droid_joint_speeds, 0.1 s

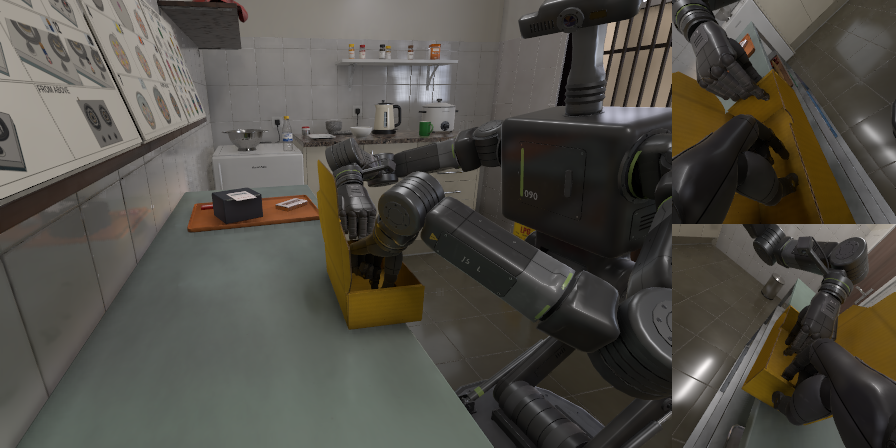R joints 72 48 -56 107 100 -66 -32, 468 -101 868, 2 17 -98, 13 98 17, 0, tips 16 37 123, 16 60 124, 7 44 68, -10 41 61, -22 40 55. L joints 70 27 -53 97 83 -81 -35, 494 28 837, 7 -1 -100, 3 100 -1, 10, tips 15 -29 124, 16 -65 125, 7 -44 72, -10 -41 65, -21 -39 59. Torso joints 183. Base. Camera 745 562 1169, -29 -90 -33, -95 31 -1

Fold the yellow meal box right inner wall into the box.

[-0.02, 0.03, 0.02, 0.05, -0.04, 0.08, 0.00, 1.00, 0.000, 0.012, -0.010, 0.000, -0.012, -0.010, 0.000, 0.000, 0.000, 0.000, 0.000, 0.000, 0.000, 0.000, 0.000, 0.00, 0.00, 0.00, 0.00, 0.00, 0.00, 0.00, 0.83, 0.000, 0.000, 0.000, 0.000, 0.000, 0.000, 0.000, 0.000, 0.000, 0.000, 0.000, 0.000, 0.000, 0.000, 0.000, 0.000, 0.000, 0.000, 0.00]
